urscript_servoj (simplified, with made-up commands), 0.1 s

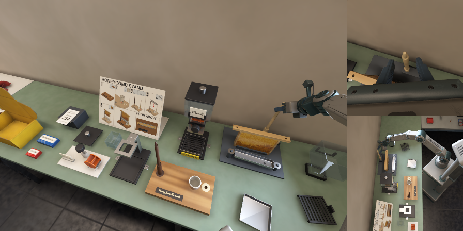R joints -21 50 14 68 23 31 127, 689 433 1073, 30 57 -77, 90 -44 2, 46. Torso joints 606. Base. Head 60 47. Camera -36 219 1617, 35 59 -73, 86 -51 0
servoj([-0.3664, 0.8758, 0.2417, 1.1917, 0.3934, 0.5403, 2.2103])
rq_move(149)
set_torso([0.606])
set_base([0.000, 0.000, 0.0000])
set_head([1.0404, 0.8179])

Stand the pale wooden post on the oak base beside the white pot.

servoj([-0.3882, 0.9240, 0.2319, 1.1473, 0.3920, 0.5299, 2.2160])
set_base([0.000, 0.000, -0.0001])
set_head([1.0392, 0.8179])
